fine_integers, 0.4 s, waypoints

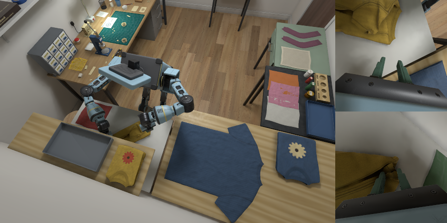R 710 -142 36, 54 1 -84, 60 -70 38, 33. L 516 203 154, 0 -1 -100, -71 71 0, 33. Base. Camera 891 562 1382, -41 -20 -89, -30 95 -7
70999,-14153,3586,26099,10906,7649,3307,51554,20294,15364,12022,-28954,104,3301,0,0,0

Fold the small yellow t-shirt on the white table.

70275,-14165,5172,26191,10922,7581,3310,51588,20159,15062,12022,-28955,107,3301,-1,8,1
